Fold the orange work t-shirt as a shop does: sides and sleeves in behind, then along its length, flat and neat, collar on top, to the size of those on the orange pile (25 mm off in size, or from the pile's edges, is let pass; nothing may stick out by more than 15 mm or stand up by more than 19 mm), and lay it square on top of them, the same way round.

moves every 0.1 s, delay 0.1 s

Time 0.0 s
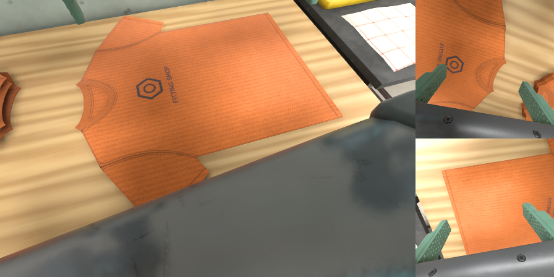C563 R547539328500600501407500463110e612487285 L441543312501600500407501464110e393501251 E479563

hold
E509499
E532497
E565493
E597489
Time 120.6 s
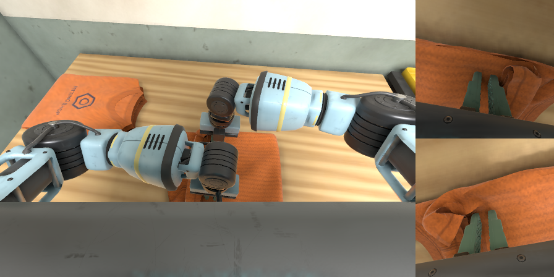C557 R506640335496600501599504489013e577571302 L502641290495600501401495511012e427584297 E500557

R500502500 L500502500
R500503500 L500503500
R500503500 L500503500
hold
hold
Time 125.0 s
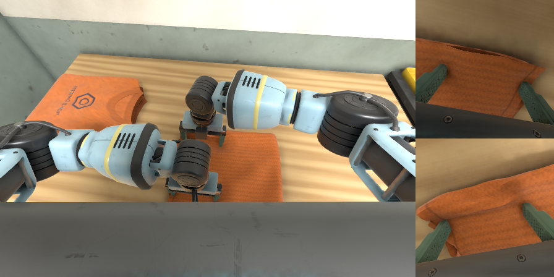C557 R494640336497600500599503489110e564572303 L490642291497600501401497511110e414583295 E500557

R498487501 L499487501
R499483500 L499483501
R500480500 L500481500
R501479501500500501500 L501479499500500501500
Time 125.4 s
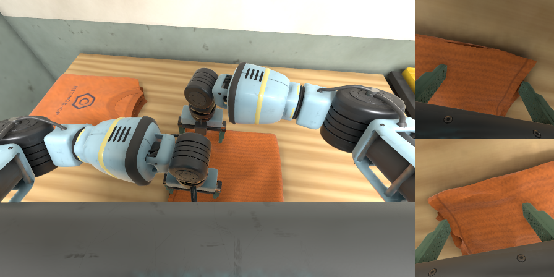C557 R494634336496600500599504490110e565570304 L489635291496600501401496511110e414580296 E500557

R502478502500500502500e508487503 L501478499500500503500e507487508
R502478503500501503500 L502478500500500504500e510485510
R503479504501500505500 L503479500500500505500e514480512
R504482505501500506500 L503481499501500506500e516476513
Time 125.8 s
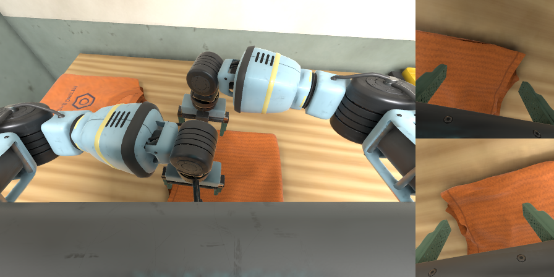C557 R494624337492600501599508489110e568565305 L490625291492600501401492511110e417575299 E500557

R504485505500500505500 L503485499501500505500e514477510
R503491504500500504500 L503490499500500504500e511484507
R501496502 Le506492503
hold
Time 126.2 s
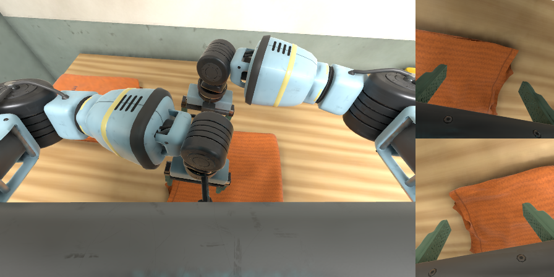C557 R496619339485599502598515489110e573563305 L491620291485599502402485511110e423566304 E500557

hold
hold
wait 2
B500499500
B500496500
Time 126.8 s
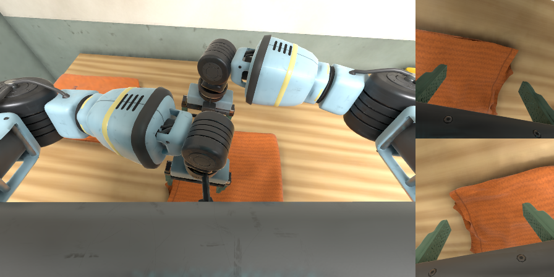C557 R496618339485599502598515489110e573563305 L491620291485599502402485511110e423565304 E500557

B499493500
B498489500
B498485500
R501500500 B498481500
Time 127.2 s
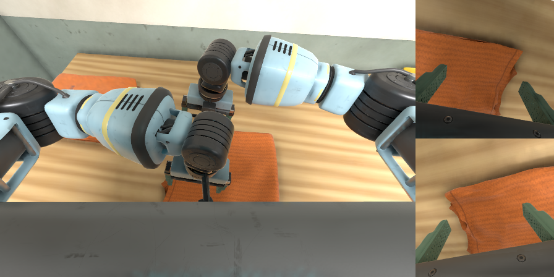C557 R496618339485599502598515489110e573563305 L491620291485599502402485511110e423565304 E500557

B498478500
B497476500
B497473500
B497470499
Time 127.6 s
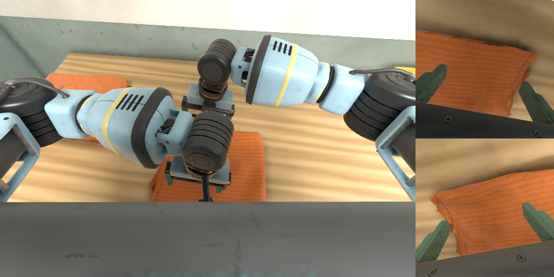C557 R496619339485599502598515489110e572563305 L491620291485599502402485511110e422565304 E500557

B496468499
B496466500
B496464500
B496463500
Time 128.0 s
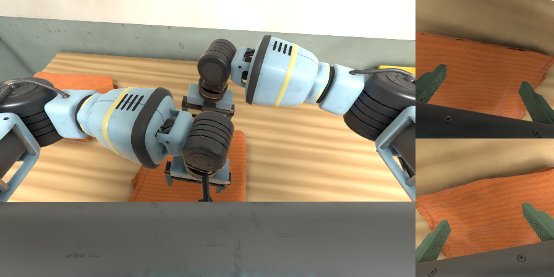C557 R496618340485599502598515489110e572563305 L491620291485599502402485511110e421565304 E500557

B496463500
B496462500
B496462500
B495463500
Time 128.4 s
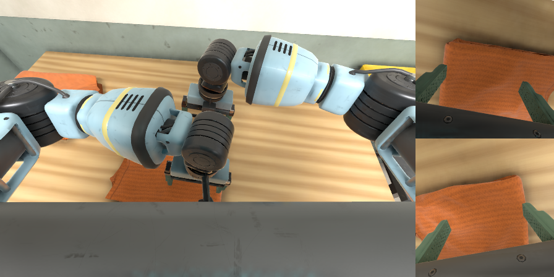C557 R496618340485599502598515489110e571563305 L491620291485599502402485511110e421565304 E500557

B495463499
B496464499
B497466500
B497468500
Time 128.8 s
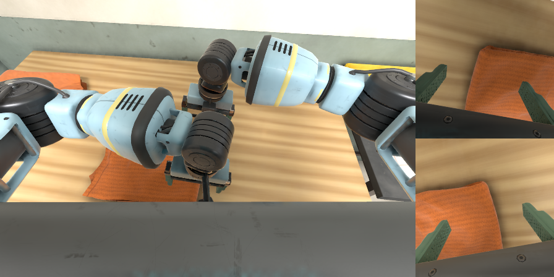C557 R496618340485599502598515489110e571563305 L491620291485599502402485511110e421565304 E500557

L499500500 B496470500
B496473500
B497476500
B498478500
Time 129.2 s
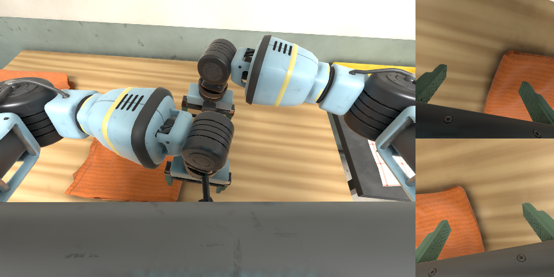C557 R496618340485599502598515489110e572563305 L491620291485599502402485511110e421566304 E500557

B498481500
B498485500
B499489500
B499493500
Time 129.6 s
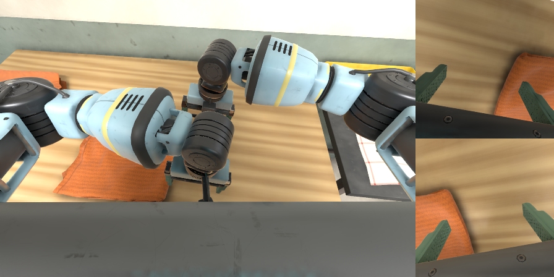C557 R496618340485599502598515489110e572563305 L491620291485599502402485511110e422565304 E500557

hold
hold
R499500500500500500490 L499500500500500500490
R496501500500500502500 L496501501500500502500e501495501
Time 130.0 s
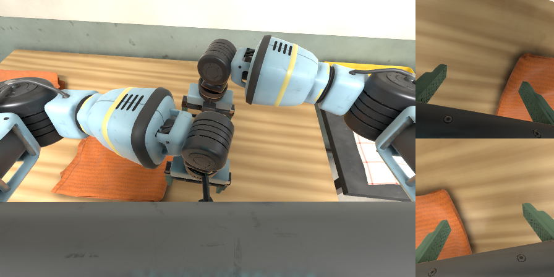C557 R496618340485599502598515489107e574563305 L491620291485599502402485511110e423565304 E500557

R494501501500500505490 L493501502500500504487e502490503
R491502502501500507500 L490502502501500507500e504485504
R487504502501500509490 L487503503501500509490e506481505
R484505502501500511500 L484504503501500510500e508479505
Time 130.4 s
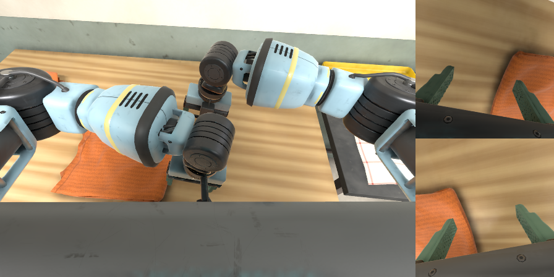C557 R492619340477597503597523490084e574565305 L488621291477597503403477511083e424562305 E500557

R483508502501500512490 L482507503501499512490e510481505
R482508502502500512500 L482507504502499513500e513481504
R483509502502500513490 L483508503502500512490e514484503
R484510502501500513500 L483509503501500512500e514492501
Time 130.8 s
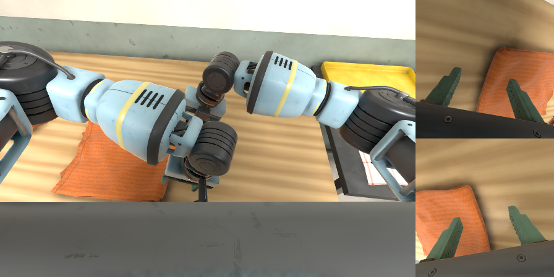C557 R485622341460592505591540490064e575570303 L480624293460592505409460509063e428553307 E500557

R484511502501500513500 L484510502501500513500e516494501
R484510501501500513500 L485510503501500512500e519492501
R486511501501500512500 L486511502501500512500e517498500
R488511501502500511500 L488510501501500511500
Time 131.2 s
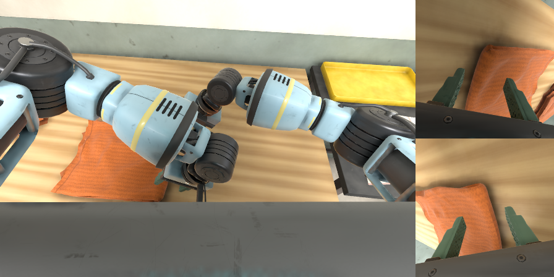C557 R478627342443582506582557491060e575578299 L473628294444582506418443509060e435549308 E500557

R489510501502500510500 L490510501501500510500
R491511501501500508500 L492510501501500508500
R492509501501500507500 L494509501501500507500
R494508500500500505500 L495507501501500505500
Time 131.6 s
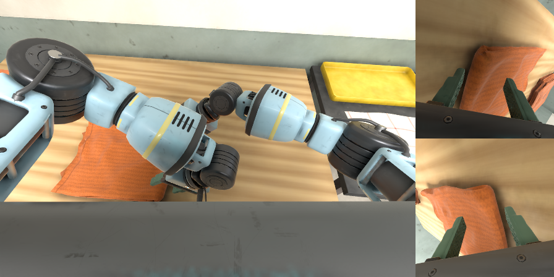C557 R474632343432573507573568493060e575585296 L469633295432573507427432508060e441553307 E500557

R496505500500500504500 L496506500500500504500
R498502500
hold
hold
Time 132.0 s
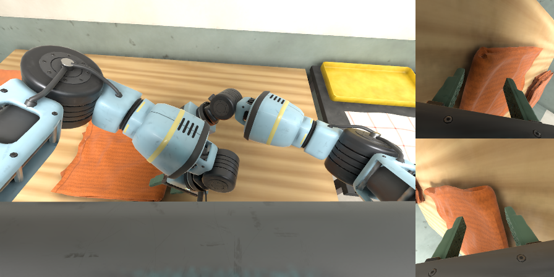C557 R472634343429570507569572493060e574588294 L468635295429570507431428508060e443555307 E500557

R500502500 L500502500
R500504500 L500504500
hold
R500501500
hold
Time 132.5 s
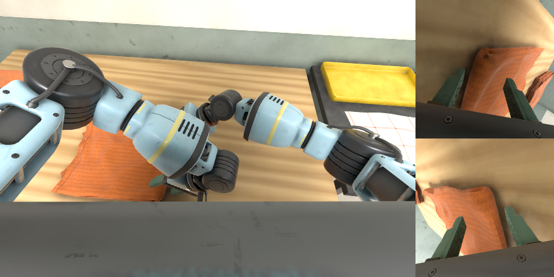C557 R472635343429570507570572493060e574588294 L468636295429570507430429507060e443556307 E500557

hold
R500502500 L500502500
R500504500 L500504500
hold
hold
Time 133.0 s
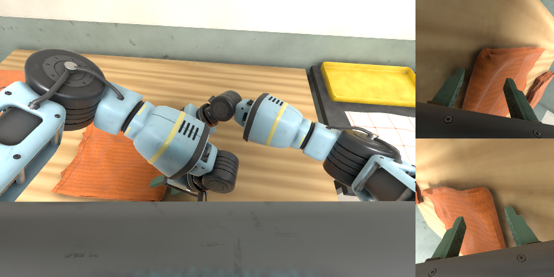C557 R472636343429570507570572493060e573589294 L468637295429570507430429507060e443556307 E500557

hold
hold
R500502500 L500502500
R500504500 L500504500
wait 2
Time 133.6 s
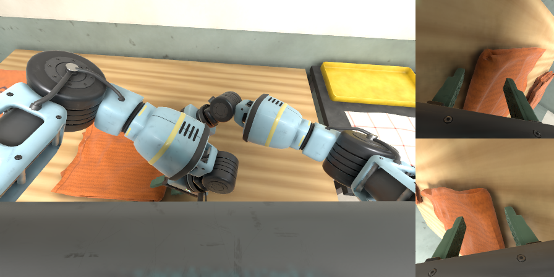C557 R472637343429570507569572493060e573589294 L468638295429570507430429507060e443557307 E500557

hold
R496501500 L496500501
R493500500 L492500501
R489500501 L490500501
R488500501 L490500501
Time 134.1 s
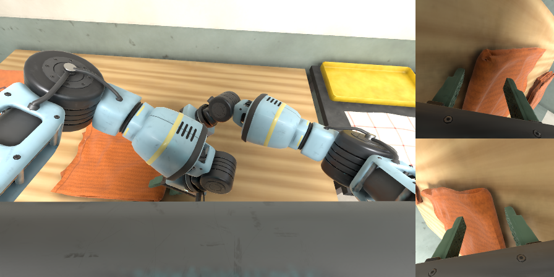C557 R471637343429570507570571492060e572589294 L466638295429570507430429508060e442557307 E500557

R490500501 L491500501
R492500501 L493500501
R494500501 L495500501
R497500501500500500494 L497500500500500500494
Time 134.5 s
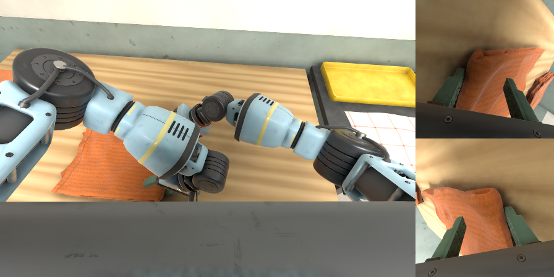C557 R467637343429570507570571493060e568589295 L462638295429570507430429507060e438556307 E500557

R499501500 L499501500
R501502500500500500488 L501502500500500500489
R503502500 L503502500
R503502500500500501494 L503502500500500501494
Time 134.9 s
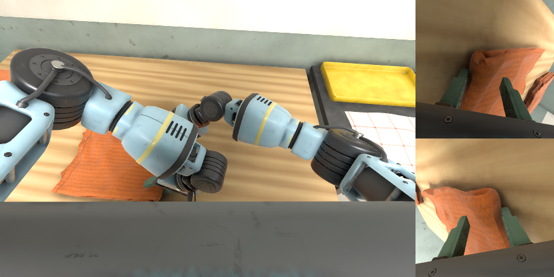C557 R466637343429570507570571493048e567589295 L462638295429570507430429507048e438556307 E500557

R502503499 L502503499
R502503499500500500494 L502503499500500500494
R502502500 L502502500
R503502500500500500492 L503502500500500500492
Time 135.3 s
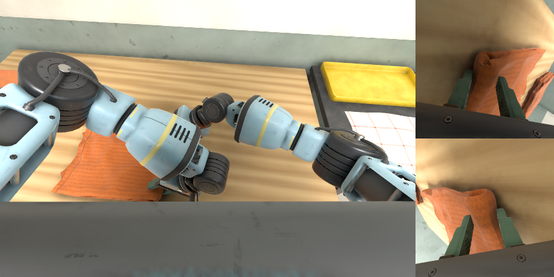C557 R467638343429570507569572493036e568590294 L463639295429570507431428507036e440557307 E500557

R503503500 L503503500
R503503500500500500495 L502503500500500500495
R502502500 L502502500
R502502500500500500493 L502502500500500500493
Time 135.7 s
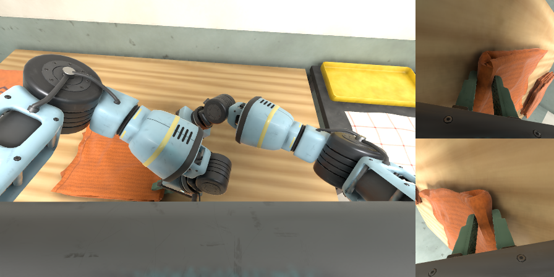C557 R468639343429570507569572493024e569590293 L464641295429570507431428507023e441558307 E500557

R502502500 L503502499
R503503500500500500492 L503503499500500500491
R503503500500500500492 L503503500500500499491
R503504499500500500495 L503503500500500499495
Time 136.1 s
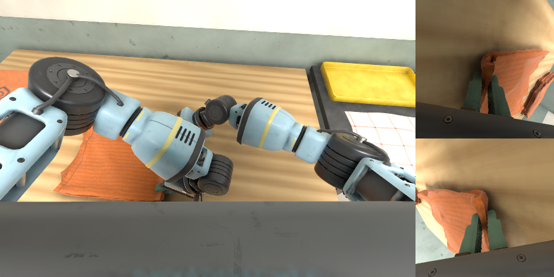C557 R469640343429570507569572493010e569591293 L465641295428569507431428507009e442559306 E500557

R502503500500500500495 L502502500500500500495
R502503500500500499500
L500502500
hold
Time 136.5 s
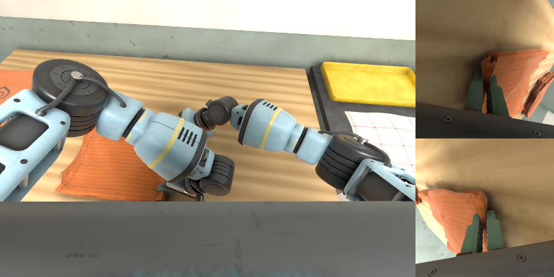C557 R470640343428569507569572493008e570591293 L466642295428569507431428507008e443560306 E500557

hold
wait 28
R500498500 L500496500500500498500e499493502
R500492501500500498500 L499490500
R499486501500500497500 L498485501500500498500
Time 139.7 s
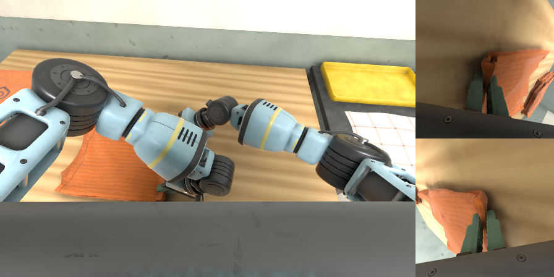C557 R470640343428569507569572493008e570591293 L466641295429570508431428507007e443559306 E500557

R497480501500500497500 L497481501500500498500
R497477501499500497500e500484510 L497477501500500498500
R497474502499500497500e500482510 L497474501499500497500
R499471503500500497500e500482510 L498470502499500497500e488473502
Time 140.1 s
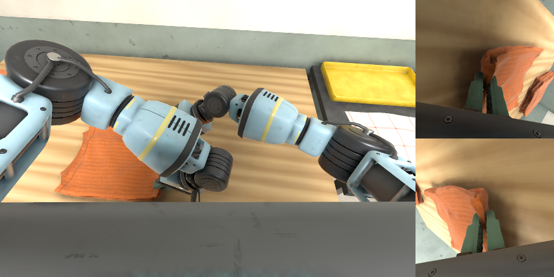C557 R469631343431572507572569493008e570586296 L465633295431572508429430507007e439552307 E500557

R499467503500500496500 L499467502499500496500e493463500
R500465503499500495500 L501465502499499495500e491462499
R500462503499500495500 L501463503500499495500
R502462504499500494500 L501462503499500494500e484468495
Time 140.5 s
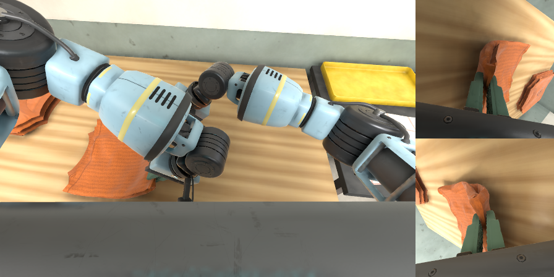C557 R468617345435576507576565492008e570577301 L464618296436576507424435508007e434537308 E500557

R502459506500500493500 L502460505499500494500e486459492
R502460506500500492500 L503461505499500493500e485462490
R504463506499500492500 L504462504499500493500e482471490
R503461506499500493500 L503461505499499493500
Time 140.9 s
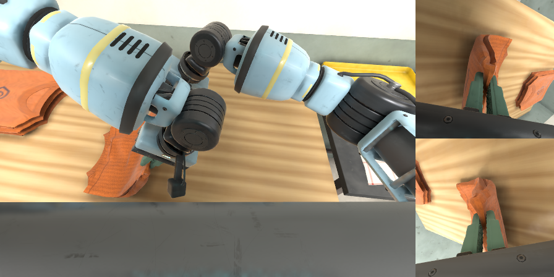C557 R469600346444582506582557491008e567564305 L465601298444582506418443509007e427522305 E500557

R504462506499500493500 L503462505499499493500
R504462506499500493500 L504462505499500493500
R505461506499500493500 L505462505499500493500
R506461506500500493500 L506463505499500493500
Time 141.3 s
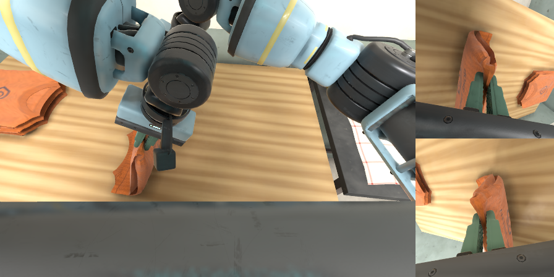C557 R471583349453588505587548491008e562552308 L467584301453588505412453509007e418512300 E500557

R508462506500500492500 L508462505499500493500
R510462506499500492500 L510462504499500493500e496471483
R511463506499500493500e488468497 L511463504499500494500e499471483
R512465505500500494500 L512465504499500494500e499484490
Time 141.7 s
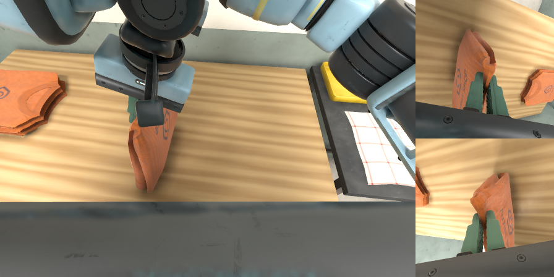C557 R474566351463593503592537490008e556538308 L470567303463593504408463510007e414503294 E500557

R511467505500500494500 L511469504499500494500e499490493
R510472505500500494500 L510472504499500494500
R510474505500501495500 L510474504500500495500
R510475504500501495500 L510476503500500496500
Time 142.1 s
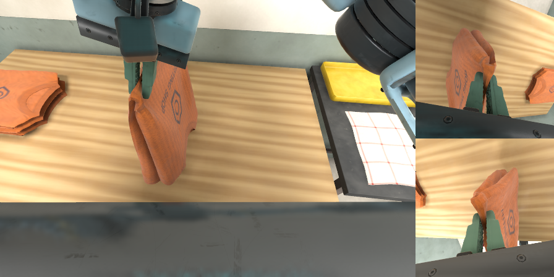C557 R479551353471596503595529490008e551526306 L475552304472596503405472511007e414497290 E500557

R510478503500500495500 L510479502499500496500
R508482503500500496500 L508482502499500496500
R507485503500500497500 L506485502500499497500
R506487502500500497500 L505488502500499498500
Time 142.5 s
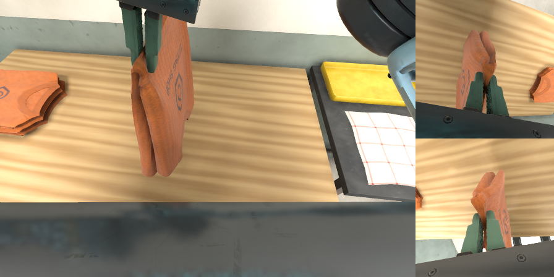C557 R483541354477597502597523490007e545519303 L479543306478597502403477511007e415495289 E500557

R505489502 L505490501500500498500
L503494500
R501498501
hold
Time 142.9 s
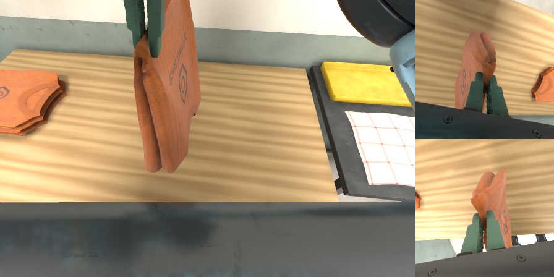C557 R485537355480598502597520490007e542516301 L481538306480598503403480510007e416494289 E500557

hold
hold
hold
hold
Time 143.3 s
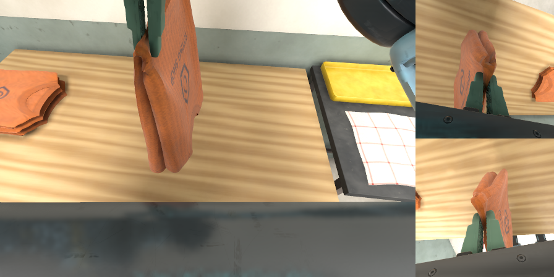C557 R485537355480598502597520490007e542515301 L481538306480598503403480510007e416494289 E500557

hold
hold
hold
hold
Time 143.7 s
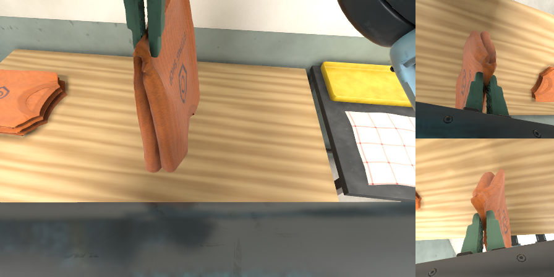C557 R485537355480598502597520490007e542515301 L481538306480598503403480510007e416494289 E500557

hold
hold
hold
R500500500
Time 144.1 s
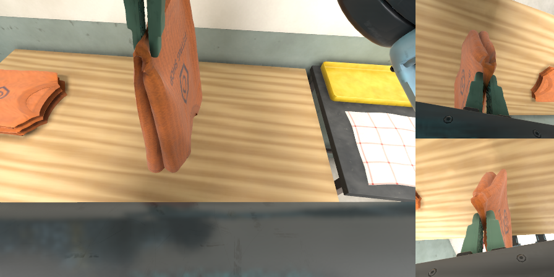C557 R485537355480598502597520490007e542516301 L481538306480598503403480510007e416494289 E500557

hold
hold
hold
hold
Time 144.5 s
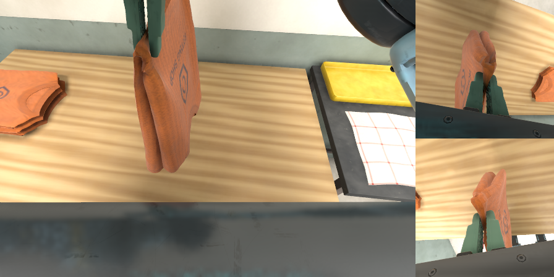C557 R485537355480598502597520490007e542516301 L481538306480598503403480510007e416494289 E500557

hold
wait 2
B501502500
B502505500
B503508500
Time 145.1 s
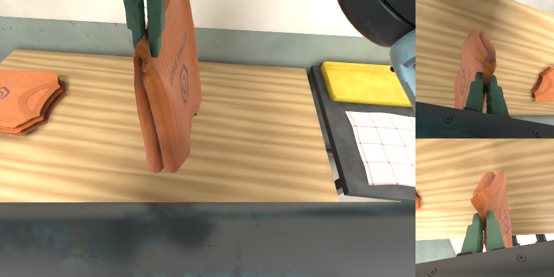C557 R485537355480598502597520490007e542516301 L481538306480598503403480510007e416494289 E500557

R499500501500500499500 B503510500
B504513500
B506516500
R499500500 B507518500
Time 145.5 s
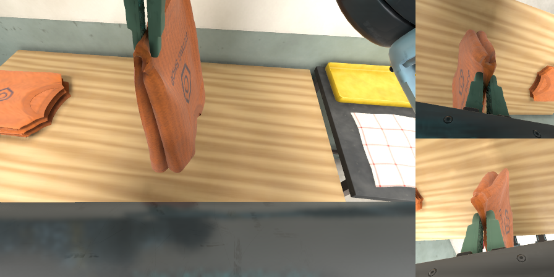C557 R485537355480598502597520490007e543515301 L481538306480598503403480510007e417494288 E500557

B507520500
B508523500
B509525500
B510527500
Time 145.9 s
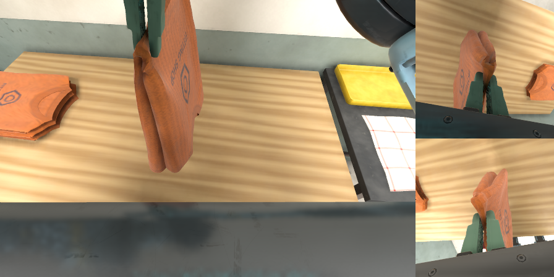C557 R485537355480598502597520490007e543515300 L481538306480598503403480510007e417494288 E500557

B510529500
B511530500
R500500500 B511532500
B512534499
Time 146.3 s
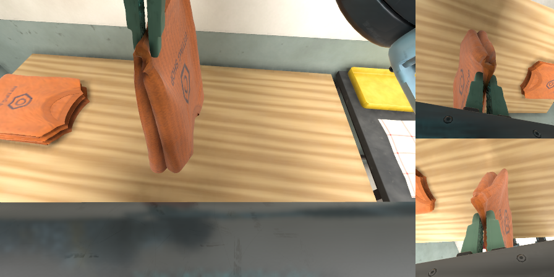C557 R485537355480598502598520490007e544515300 L481538306480598503403480510007e418494288 E500557

B512535499
B513536500
B513537500
B514538500
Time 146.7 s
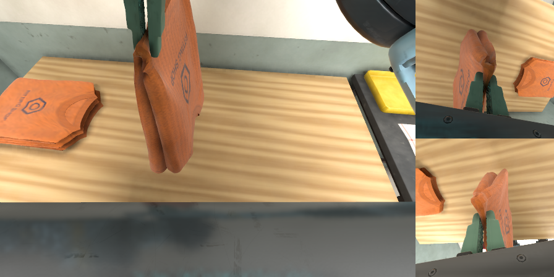C557 R485537355480598502598520490007e544515300 L481538306480598503403480510007e418494288 E500557

B514539500
B514539500
B514539500
B514539500
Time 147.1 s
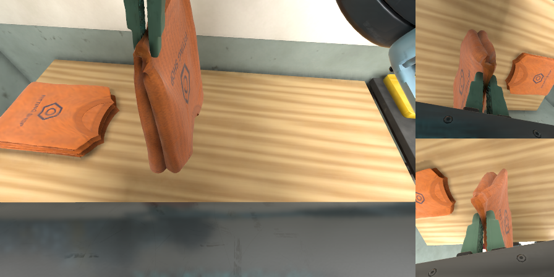C557 R485537355480598502598520490007e544515300 L481538306480598503403480510007e419494288 E500557

B514539500
B513539500
B513538500
B513537500
